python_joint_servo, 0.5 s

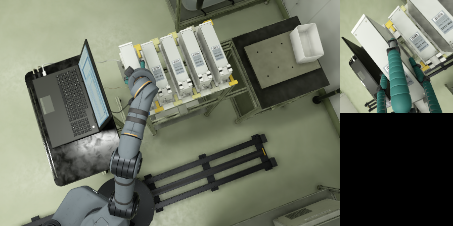R joints 16 -32 28 67 -1 71 -59, 693 188 465, 33 39 -86, 77 -64 1, 82. Torso joints 769. Base. Camera 446 -110 1610, 14 8 -99, 51 -86 0
arm.servo_j([0.274, -0.567, 0.486, 1.170, -0.014, 1.232, -1.030])
arm.gripper.move(0.082)
torso.move(0.769)
base.move(0.000, 0.000, 0.000)

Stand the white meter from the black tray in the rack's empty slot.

arm.servo_j([0.296, -0.632, 0.614, 1.296, 0.123, 0.938, -1.002])
arm.gripper.move(0.068)
